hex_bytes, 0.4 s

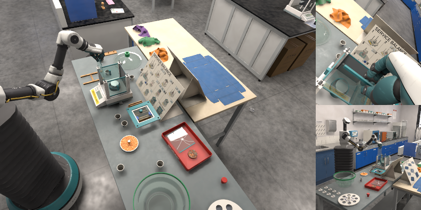R -316 781 1002, 6 100 5, 86 -8 51, 0, tips 15 41 124, 23 53 125, 6 52 126, -11 43 56, -22 42 51. Base. Camera 1123, 5 76 64, 100 -6 0

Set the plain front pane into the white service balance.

8117F590B80D7DB7FDFFF7F37FF80D7F580F80B800800800800800800800800800800800800
